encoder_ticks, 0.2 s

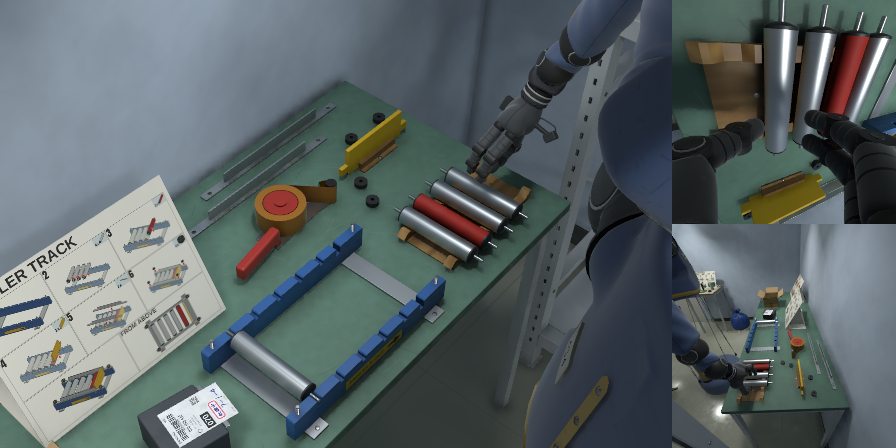R joints 20 105 -96 87 11 32 37, 263 -927 89, 39 24 -89, 44 79 42, 44, tips 0 -34 176, 15 32 178, -15 32 178. Torso joints 889. Base. Camera 281 603 1460, 14 -68 -72, -98 -20 1
2281,3240,952,3033,2168,2410,2464,44,0,-34,176,15,32,178,-15,32,178,889,0,0,2048

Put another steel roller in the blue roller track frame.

2281,3232,945,3027,2174,2408,2465,44,0,-34,176,15,32,178,-15,32,178,888,0,0,2048
